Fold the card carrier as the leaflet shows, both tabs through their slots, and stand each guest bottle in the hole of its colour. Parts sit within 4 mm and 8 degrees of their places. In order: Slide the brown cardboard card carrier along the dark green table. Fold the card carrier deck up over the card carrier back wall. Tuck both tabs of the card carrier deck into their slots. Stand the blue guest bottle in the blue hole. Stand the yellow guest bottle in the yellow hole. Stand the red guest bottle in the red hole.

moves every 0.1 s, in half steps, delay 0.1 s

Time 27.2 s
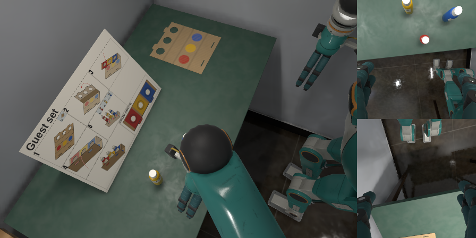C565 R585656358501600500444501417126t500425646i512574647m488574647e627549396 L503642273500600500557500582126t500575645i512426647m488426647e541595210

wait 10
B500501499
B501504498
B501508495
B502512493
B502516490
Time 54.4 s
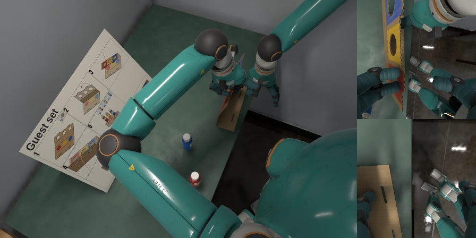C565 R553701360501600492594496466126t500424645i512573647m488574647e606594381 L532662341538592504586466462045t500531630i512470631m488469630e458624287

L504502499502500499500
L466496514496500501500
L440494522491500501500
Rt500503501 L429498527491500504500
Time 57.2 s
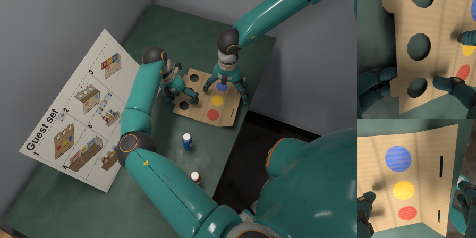C565 R526696360504599488594493466126t500425645i512573647m488574647e586598377 L488701357532594488588465468045t500531630i512470631m488469630e464638290

R500528500
R500522500
R502518499 Lm500501500
hold
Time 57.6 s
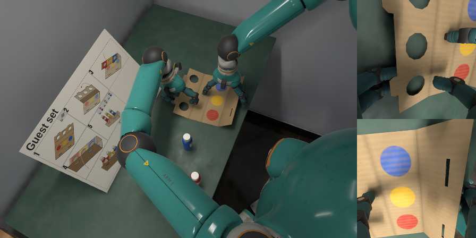C565 R525701360502599489594494466126t500424645i512573647m488574647e585601377 L488701357532594488588466468046t500531630i512469631m488468631e464638290

Lm500502500
hold
hold
Rt500502501 L502494496500496500500
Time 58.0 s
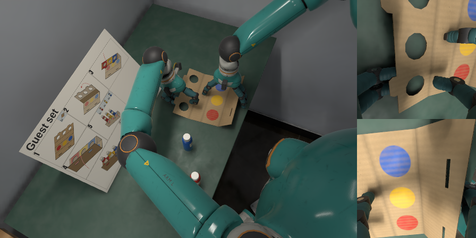C565 R525701360500599489594496466126t500424645i512573647m488574647e585601377 L488701357532594488588465468046t500531630i512469631m488469631e464638290

L505486494501492502500m500502499
L511474492i500502499
R503510500 L519464492501498504500m500503499
Rt500503502 L526464492501500504500
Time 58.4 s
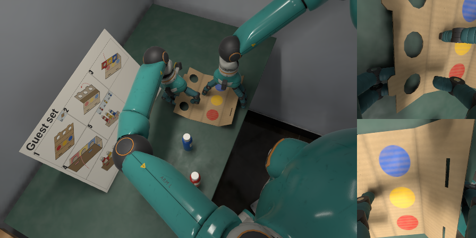C565 R525701360500599489594497466126t500424645i512573647m488574647e585601377 L490698356532594489590466471046t500531630i512469631m488469631e462637288

L528470491501500504500i500502499
L524478493502500503500
L521486495i500502499
L512492496
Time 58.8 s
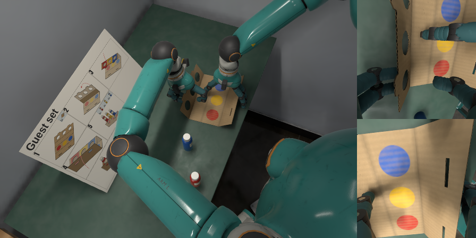C565 R525701360500599489594496466126t500424645i512573647m488574647e585601377 L495692354529595491591470471045t500531630i512469630m488469631e460634287

Rt500504501 L503498500
L487506506i500502500
L474516508499500498500
L470524509498500497500i500502500m500502499
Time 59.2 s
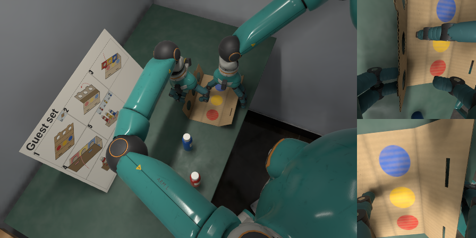C565 R525701360500599489594496466126t500424645i512573647m488574647e585601377 L496691354529595491591470471045t500531630i512470630m488470631e460634287

R504508499497498492500 L472530509498500497500
R507494500497496492500 L479530508498500497500
R514478500495494493500t500505502e506484498 L483526504i500499500m500499500
R531476493 L491514501
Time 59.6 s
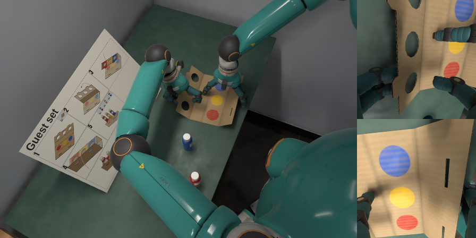C565 R526701360501599489594495467126t500425645i512573647m488574647e585600377 L490697356532594489590466471043t500531630i512471630m488471630e461636288

R550486487499496498500t500499500 Lm500498501
R560498485t500497499
R557500484497500500500
R549508486
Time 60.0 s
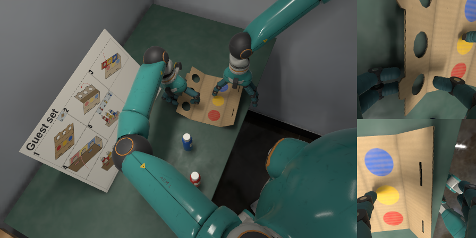C565 R535697357503599488595494470126t500427646i512573647m488574647e592595378 L489699356532594489590467471044t500531630i512470630m488470630e462637288

R535518490
R518524495
R507524500
R502516499
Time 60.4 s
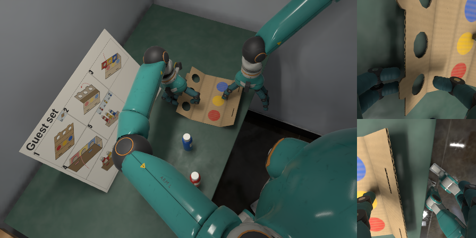C565 R543700355503599487595493470126t500425645i512573647m488574647e597596380 L489699356532594489590467471045t500531630i512470630m488470631e462637288

hold
hold
Rt500502501
L500498503t500495500i500504500m500504500
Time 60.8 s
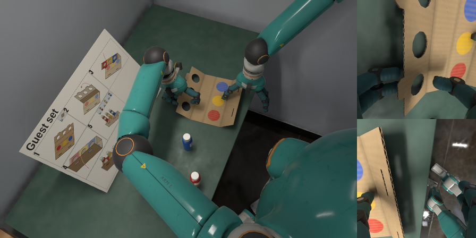C565 R543701355500599487595496470126t500423645i512573647m488574647e598596380 L489699356531594489590467471045t500531630i512470630m488470631e462637288

Rt500503501 L504488499t500494500i500505500m500505500
L512478496501500502500t500494500m500505500
L518468495502498503500i500504500m500505500
Rt500503502 L526462492504498502500t500498500i500504500m500504500
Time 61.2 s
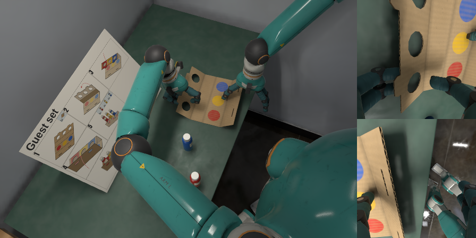C565 R543701355500599488595496470126t500424645i512573647m488574647e598596380 L490697355531595489590467471036t500526630i512474630m488474631e461636288

L537462487507498503500t500498500i500499500
Rt500504502 L547464484511500502500t500498500i500499500m500500499
L552466483513500501500t500501500i500501500m500501500
L556470483516498501500t500499498i500505499m500504498
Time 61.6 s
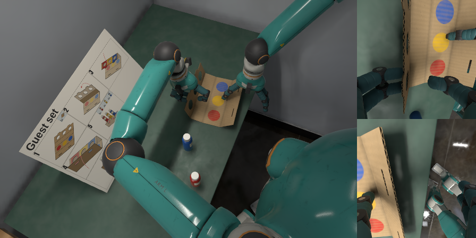C565 R543701355500599488595496470126t500424645i512573647m488574647e598596380 L498688353529596495591471470032t500524630i512475631m488476631e458633285

L559478483517498503500t500496497i500508498m500508497
L561488482515500504500t500492496i500509497m500510496
L559498483513500505500t500496498i500505498m500506498
L553506485511498505500t500497500i500504499m500505499
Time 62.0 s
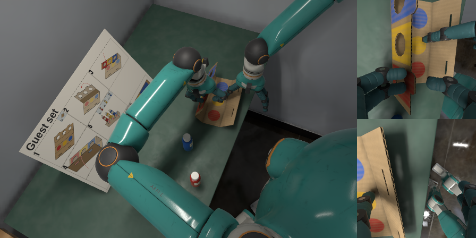C565 R543701355500599488595496470126t500425645i512573647m488574647e598596380 L511684349526596507592478468024t500521627i512480629m488480629e455632282

L544510486508498504500t500504503i500497502m500498502
Rt500504501 L533512492506498505500
L513514498506498505500m500497501
L495520503506500508500
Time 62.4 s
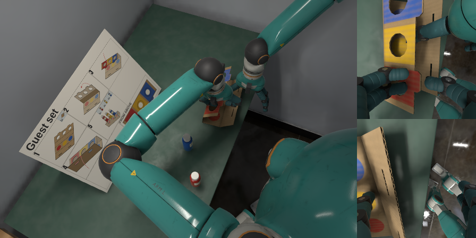C565 R543701355500599488595496470126t500424645i512573647m488574647e598596380 L521685346521597515593484468024t500521629i512481630m488479631e457633284

L488528504504498509500
L492530503504498509500i500499501m500501500
L497532502504498509500m500501500
Rt500505502 L500534500501498509500t500498500i500498503
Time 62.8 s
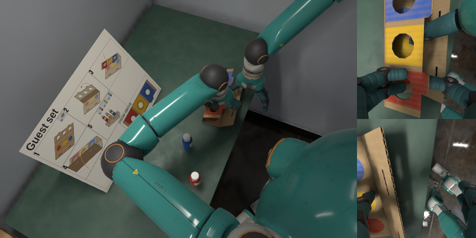C565 R543701355500599488595496470126t500424645i512573647m488574647e598596380 L520690347515597519595492469027t500523630i512480628m488478631e457634284

L500536497500498507500i500497505
Rt500507503 L502536496500498507500i500495508
R497508502 L504534495i500494510
Rt500509504 L504524495t500500499i500494510
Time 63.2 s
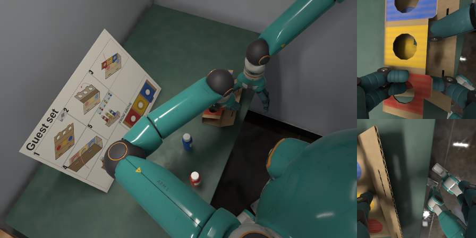C565 R544702355499599488595497469126t500422644i512573647m488574647e598596380 L519693347507597523596500471025t500522630i512481625m488479630e458635285

L498510497494502495500
L490494500492502491500i500494511
Rt500508503 L476476504489502488500t500499497i500493511
R501508502 L461460510486502488500t500497497i500491510
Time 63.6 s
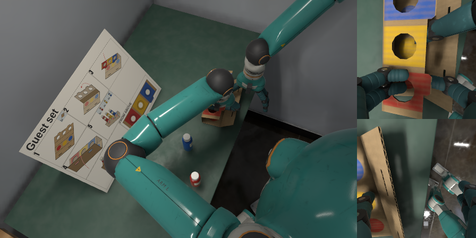C565 R543701355499599488595497469126t500425646i512573647m488574647e598596380 L518692347508597521595499470026t500524632i512483627m488479631e458634285

R503498500t500507502 L444458517483502493500t500497497i500491508
R503484500t500507502 L436454520482500498500t500499499i500495503
R503468501498498494500 L452440501487500509500t500500501i500500499
R502454499t500499500 L481430479492500520500i500504495
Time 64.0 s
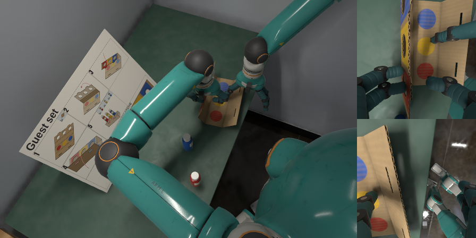C565 R543700355501599487595495470126t500430647i512573647m488574647e598595380 L507683350513599510595490470028t500521628i512473637m488479631e456628284

R502444499t500495498 L510438469497498519500i500505494
R495436503t500494498e519462492 L529452468499498516500
R485436510500498503500e512464489 L535466473498500511500i500502498
R475438517501500504500e510470490 L531478481497500507500
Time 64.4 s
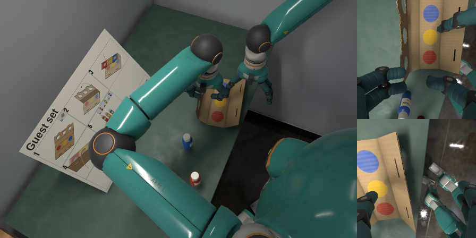C565 R543687355502599487595494471126t500428646i512573647m488574647e602588378 L508669344500600507596502471026t500522630i512478631m488479631e457618286

R472446519503500505500e504480492 L519490489
R471454518503500505500 L507496495
R474466515502502503500
R478470513502502503500 L498502501500500500500
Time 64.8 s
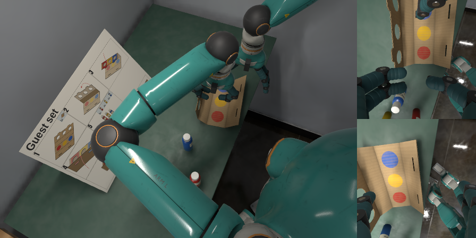C565 R538675359499599489596498471126t500425646i512573647m488574647e604583377 L512666341497600506595505471026t500522630i512479631m488479631e458615288

R490484507501500502500
R497496502
hold
hold
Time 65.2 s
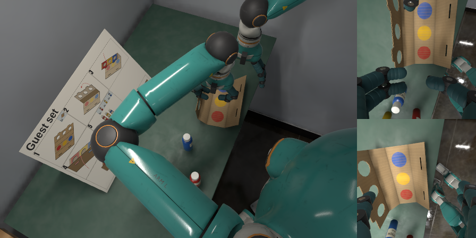C565 R534671361497599490595500470126t500425646i512573647m488574647e603581376 L512666341497600506595505471026t500522630i512479631m488479631e458615288

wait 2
L502500499
R500504500
L503500500
hold
R500500500 L500502500
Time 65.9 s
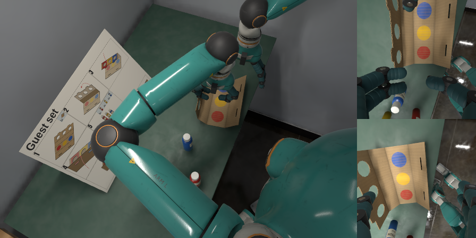C565 R534671361497599490595500470126t500425646i512573647m488574647e603582376 L512666341497600506595505471026t500522630i512479631m488479631e459615288

hold
Lt500504502i500497502m500497502
Lt500522510i500479511m500478511
Lt500551510i500448511m500448511
Lt500566499i500434502m500430499
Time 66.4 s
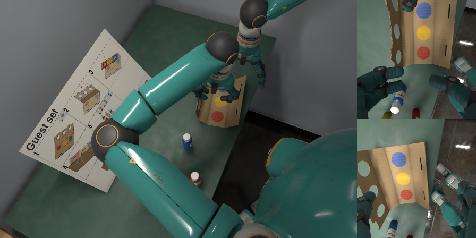C565 R534671361497599490595500470126t500425646i512573647m488574647e603582376 L512666341497600506595505471047t500533636i512468638m488468638e459616288

Lt500558488i500440488m500440488
Li500463484m500463485
Lt500515491i500483489m500484490
Lt500507495i500493495
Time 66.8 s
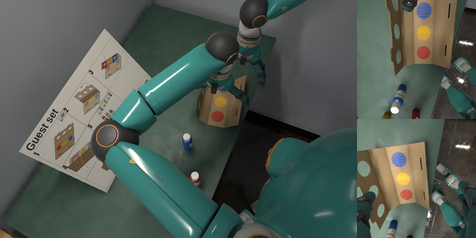C565 R534671361497599490595500470126t500425646i512573647m488574647e603582376 L512666341497600506595505471126t500597629i512402632m488400631e459616288

hold
Lt500501499i500500501m500501500
Lt500494506i500508506m500508506
Lt500484514i500518513m500518513
Lt500481515i500524515m500522515
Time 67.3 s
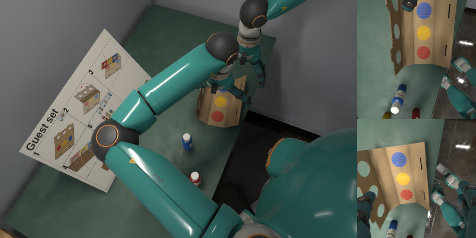C565 R534671361497599490595500470126t500425646i512573647m488574647e603582376 L512666341497600506595505471126t500600627i512399630m488400630e459616288

Lt500478514i500521512m500522513
Lt500486508i500514507
hold
hold
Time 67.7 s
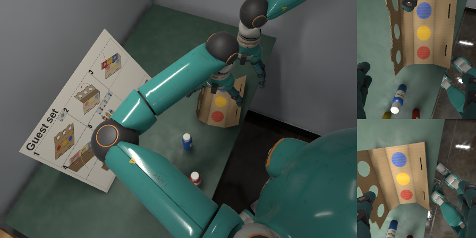C565 R534671361497599490595500470126t500425646i512573647m488574647e603582376 L512666341497600506595505471126t500578644i512423645m488423645e459616288

hold
R505504497 L498500501t500491500i500510500m500509500
R510510493501498502500 L495500503500500497500t500488500i500513500m500512500
R513514494 L493502505499498496500t500489500i500512500m500512500
